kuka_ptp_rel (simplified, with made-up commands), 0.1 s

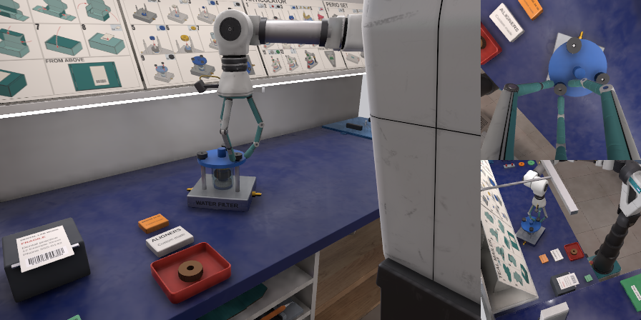R joints 81 43 -80 86 -97 93 -76, 565 -183 141, 0 0 -100, 47 -88 0, 35, tips 0 -24 199, 21 12 200, -20 12 200. Torso joints 453. Base. Camera -56 272 408, 75 -56 -35, -60 -80 -2

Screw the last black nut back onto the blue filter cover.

PTP_REL {A1 0.18, A2 0.03, A3 -0.25, A4 0.09, A5 0.11, A6 -0.16, A7 -12.50}
GRIP(34.5)
